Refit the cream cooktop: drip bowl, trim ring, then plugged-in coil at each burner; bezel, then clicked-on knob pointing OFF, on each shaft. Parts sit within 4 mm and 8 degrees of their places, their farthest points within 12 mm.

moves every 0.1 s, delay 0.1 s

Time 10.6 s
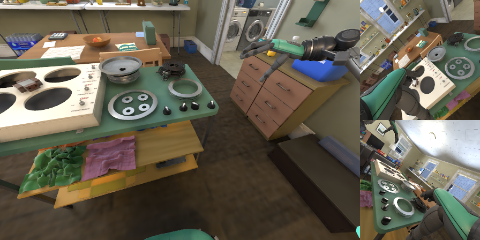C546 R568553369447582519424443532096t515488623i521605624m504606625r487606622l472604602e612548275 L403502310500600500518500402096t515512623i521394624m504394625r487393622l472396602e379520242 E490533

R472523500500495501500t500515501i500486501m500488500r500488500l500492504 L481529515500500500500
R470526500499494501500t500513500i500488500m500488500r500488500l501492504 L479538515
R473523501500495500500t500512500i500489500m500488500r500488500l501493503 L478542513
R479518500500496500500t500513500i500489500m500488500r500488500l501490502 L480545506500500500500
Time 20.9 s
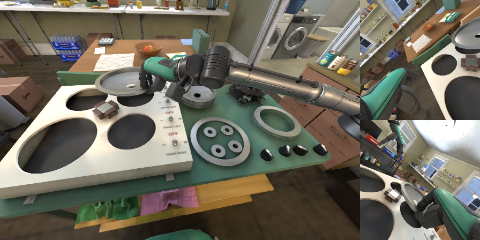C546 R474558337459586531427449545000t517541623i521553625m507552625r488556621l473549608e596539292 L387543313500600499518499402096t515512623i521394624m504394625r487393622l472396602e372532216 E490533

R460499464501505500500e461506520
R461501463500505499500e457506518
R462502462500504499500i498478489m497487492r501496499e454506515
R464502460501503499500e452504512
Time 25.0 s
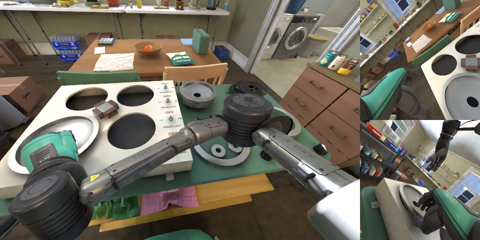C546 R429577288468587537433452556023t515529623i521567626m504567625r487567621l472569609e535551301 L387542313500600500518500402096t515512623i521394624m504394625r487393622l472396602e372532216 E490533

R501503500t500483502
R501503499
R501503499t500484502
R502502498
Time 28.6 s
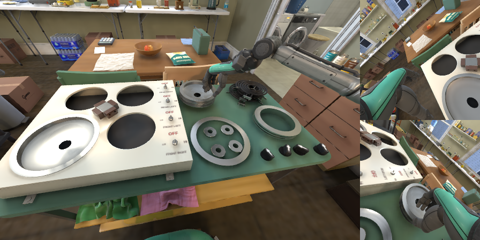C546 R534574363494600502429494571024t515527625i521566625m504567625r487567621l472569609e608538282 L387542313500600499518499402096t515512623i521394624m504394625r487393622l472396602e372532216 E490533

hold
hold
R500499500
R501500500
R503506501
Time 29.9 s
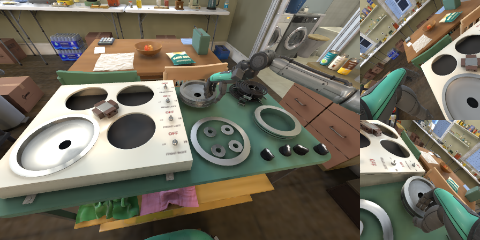C546 R537583364494600501429495571024t515527625i521566625m504567625r487567621l472569609e608541281 L387542313500600499518500402096t515512623i521394624m504394625r487393622l472396602e372532216 E490533

hold
Rt500503500i500498500m500498500r500498500l500497500
Rt500505500i500495500m500495500r500495500l500495500
Rt500505500
Rt500505500i500495500m500495500r500495500l501495500
Rt500505500i500495500m500495500r500495500l501495500
Rt500501500i500495500m500495500r500500501l500495500
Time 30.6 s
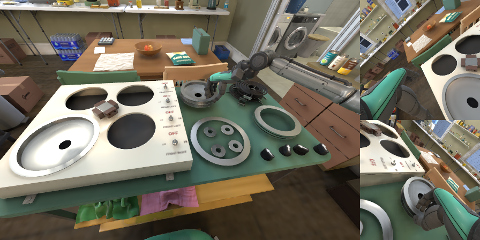C546 R537583364494600501429495571015t515532625i521561625m504562625r487563622l472564609e608541281 L387542313500600499518500402096t515512623i521394624m504394625r487393622l472396602e372532216 E490533

Ri500495500m500495500r500501500l500495500
Rt500499499i500499500m500495500l500495500
Rm501495500l500495500
Rm501497500l500495500
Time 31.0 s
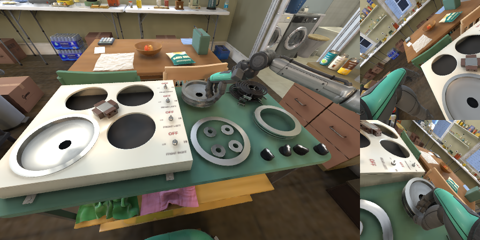C546 R537583364494600501429495571010t515531625i521557626m503556626r487562622l472558609e608541281 L387542313500600499518500402096t515512623i521394624m504394625r487393622l472396602e372532216 E490533

Rt500508498i499496499m500500499r500499500l500496500
Rt500511498m500500499
Rt500510498
R501499500502500502500t500508498m500498499r500499500
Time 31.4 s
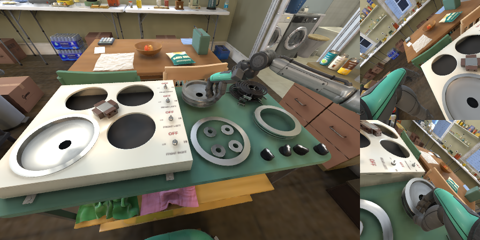C546 R537583364494600501429495571009t516532624i521556625m504556625r487562622l472553609e608541281 L387542313500600499518500402096t515512623i521394624m504394625r487393622l472396602e372532216 E490533

R501498499505500505500i500496499m500497499
R501497498508500509500t500506499
R502498498510500511500
R502499498512500512500
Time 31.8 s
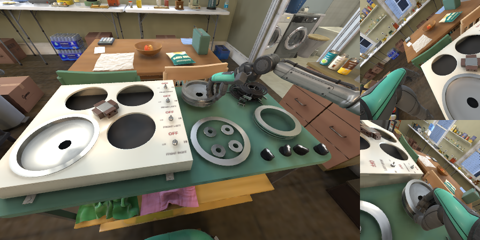C546 R537583364487599508430485570007t516534624i521556626m504556625r487561622l472552609e611542277 L387542313500600499518499402096t515512623i521394624m504394625r487393622l472396602e372532216 E490533

R501498498512500512500
R501499498512499512500t499505499i500496499r500499500l500499500
R501500499512499513500i500496499m500498500
R502500499512500513500i500496499
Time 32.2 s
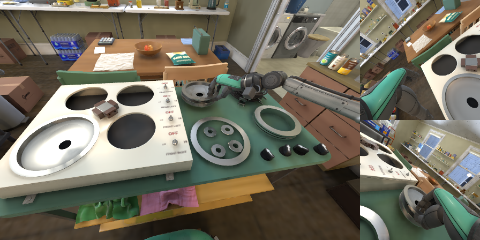C546 R536582364470592526434460564003t516536624i521555625m504554625r487561622l472552609e617543269 L387542313500600499518500402096t515512623i521394624m504394625r487393622l472396602e372532216 E490533

R502500499511500511500r500499500l500499500
R501500500507500507500
hold
R500499500t500503499r500499500
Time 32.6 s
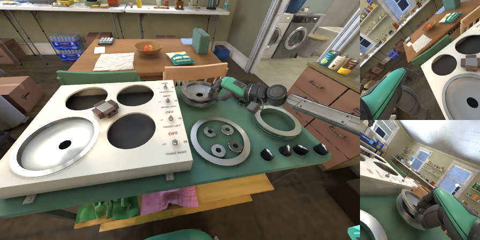C546 R537582364456581539442442557003t515536624i521554625m504554625r487560622l472551609e619546264 L387542313500600499518500402096t515512623i521394624m504394625r487393622l472396602e372532216 E490533

Rm500498499
hold
Rt500506498i500495498r500498499
Rt502516495i499490496m501495498r500497499
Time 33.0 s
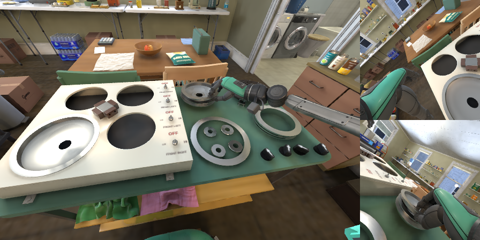C546 R537582364456581539442441556003t515536624i521554625m504553625r487559622l472551609e619546264 L387542313500600499518500402096t515512623i521394624m504394625r487393622l472396602e372532216 E490533

R499499500t503527489i499484493m501492496r500496499
R499497500t504531485i498482491m501491495r501496499
R500494499t503531485i498481491m500490495r501496499l500499500
R500491499i496481491r501495498
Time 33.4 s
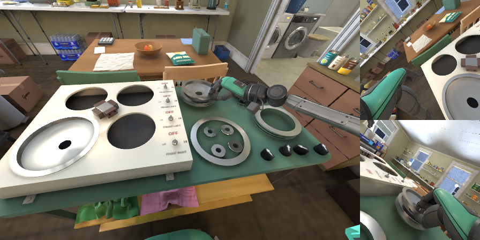C546 R537581364456581539442441556000t517539624i523552625m504552625r487558622l472551609e619546264 L387542313500600499518499402096t515512623i521394624m504394625r487393622l472396602e372532216 E490533

R500488500
R500485500i497479490
R499483499
R494478494500498499500t503533482i498476488m502490494
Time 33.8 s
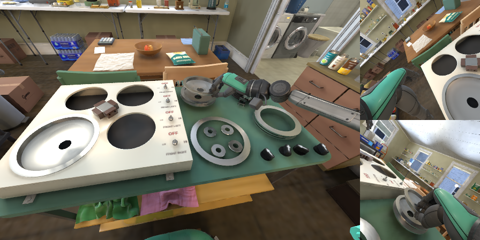C546 R537577364456581539442441556000t516540623i521553625m502551625r488556621l472550609e619544264 L387542313500600499518500402096t515512623i521394624m504394625r487393622l472396602e372532216 E490533

R486475487500494499500t503534482
R476477478500490498500m503489494e499492503
R467481471500487497500
R462486468500485497500
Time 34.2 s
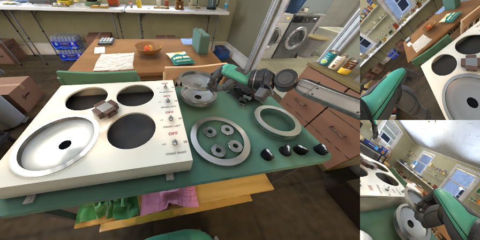C546 R531568359454582535436443552000t516540623i521553625m503551625r488556621l472550609e619541264 L387542313500600499518499402096t515512623i521394624m504394625r487393622l472396602e372532216 E490533

R461491467499484497500
R462493467500484497500
R461495466500484497500
R461497466500484497500
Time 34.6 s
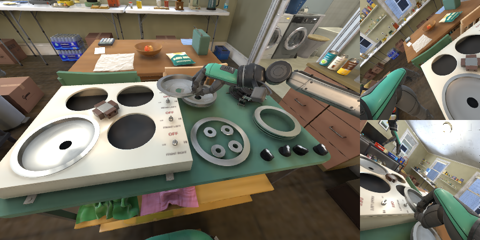C546 R514563344452585524423447536000t517540623i521553625m507552625r488556621l472550609e617542269 L387543313500600499518499402096t515512623i521394624m504394625r487393622l472396602e372532216 E490533

R461499466501484497500e486503520
R461500467501484497500
R462501467501484497500
R466503470501486498500
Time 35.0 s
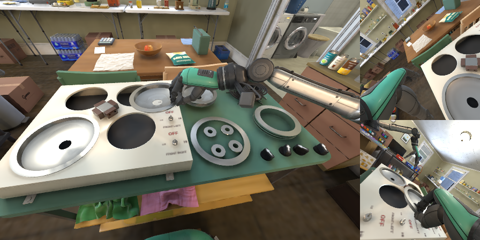C546 R497563329453587513414451515000t517540623i521553625m507552625r488556621l472550609e611544277 L387542313500600499518499402096t515512623i521394624m504394625r487393622l472396602e372532216 E490533

R471505474501488498500t502533482i498476487m498488492
R479506481500492499500
R487506489500495500500
R494504495
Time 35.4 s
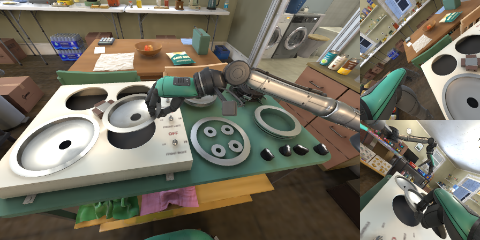C546 R484565318454589505411454499000t517540623i521553625m508552625r488556621l472550609e603547285 L387542313500600499518500402096t515512623i521394624m504394625r487393622l472396602e372532216 E490533

hold
Rt501532483m497487492
hold
R500501499
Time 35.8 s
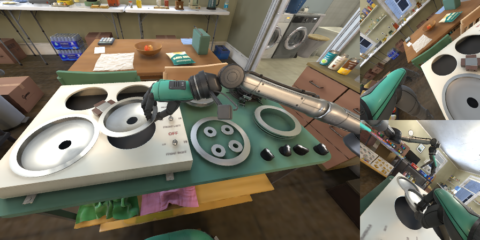C546 R482566316454589504411454497000t517540623i521553625m507552625r488556621l472550609e602547286 L387542313500600499518500402096t515512623i521394624m504394625r487393622l472396602e372532216 E490533

R499509497m502489493
R498517495501500500500e501503498
R498521496e501504498
R499521498m497487492
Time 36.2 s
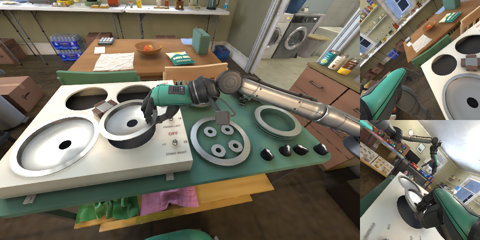C546 R482570315454589505411454497000t517540623i520553625m508552625r488556621l472550609e602548285 L387542313500600499518500402096t515512623i521394624m504394625r487393622l472396602e372532216 E490533

R500517499
R500511499i498476487m496486491
R500505499
R500501500
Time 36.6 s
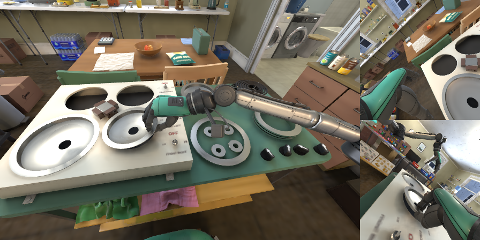C546 R481578315454589505411454497000t517540623i521553625m508552625r488556621l472550609e602551284 L387542313500600499518499402096t515512623i521394624m504394625r487393622l472396602e372532216 E490533

hold
Rt501531484
Rt501524489i498481491m498488493r500498499
Rt500508497i499493497m499496498r500499500
Rt500499500i500501500m500501500r500501500l500501500
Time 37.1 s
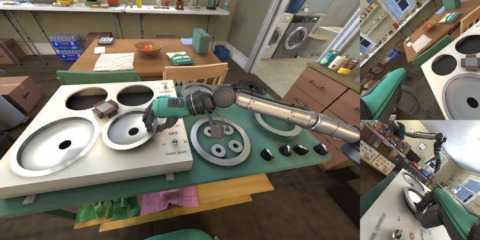C546 R481578315454589505411454497000t517540623i522553625m507552625r488557621l472550609e602551284 L387542313500600499518500402096t515512623i521394624m504394625r487393622l472396602e372532216 E490533

Rt500499500i499501500r500501500l500502500
Rt500498500i500501500m501502500r500502500l500503500
Rt500497500i500501499m501502499r500502500l500503500
Rt499493500i500506499m501506499r500506500l499507500
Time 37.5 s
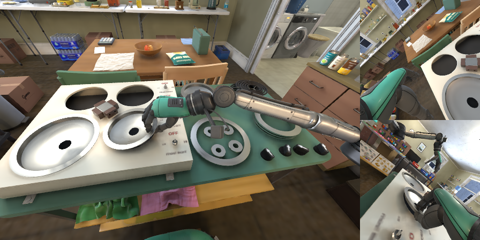C546 R481578315454589505411454497002t517539623i521556626m508555625r488558621l472552609e602551284 L387542313500600499518500402096t515512623i521394624m504394625r487393622l472396602e372532216 E490533

Rt498486501i500512499m500511499r500510500l500516500
Rt498484502m498510501r500507500
Rt498483502i500506500m497506501l501508500
R501501500t498484503i500501501l500504500
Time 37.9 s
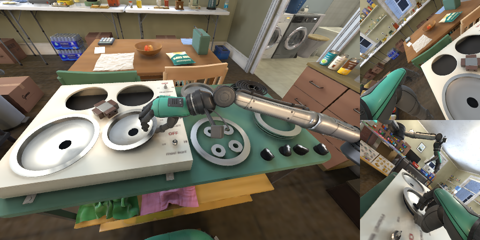C546 R481578315454588505411454497018t516533622i521567625m507566625r488567621l472567609e602551284 L387542313500600500518500402096t515512623i521394624m504394625r487393622l472396602e372532216 E490533

R501501500t498484502m498500500
R501500500t498483503
Rt498483503i500499500
R502501500
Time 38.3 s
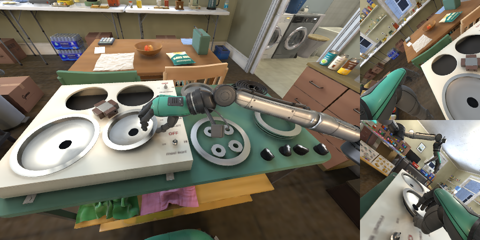C546 R481577315454588505411454497024t515528623i521567626m504566625r488567621l472569609e602551284 L387542313500600500518500402096t515512623i521394624m504394625r487393622l472396602e372532216 E490533

R503501500t498486502
R503501500
R504501500
R505501500
